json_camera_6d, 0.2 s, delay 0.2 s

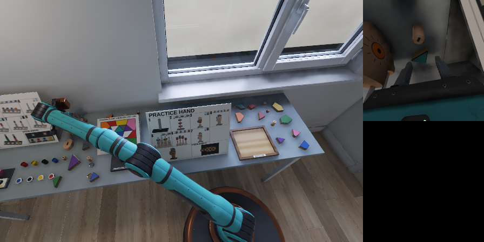R -672 3 1034, -7 20 98, -99 13 -10, 58. Camera 898, 1 -58 -82
{"arm": {"position": [-0.672, 0.003, 1.034], "rotation": [0.151, 0.971, -0.184, -0.986, 0.134, -0.101], "gripper": 0.058}}

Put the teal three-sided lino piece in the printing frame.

{"arm": {"position": [-0.669, -0.012, 1.035], "rotation": [0.132, 0.974, -0.187, -0.989, 0.117, -0.089], "gripper": 0.058}}
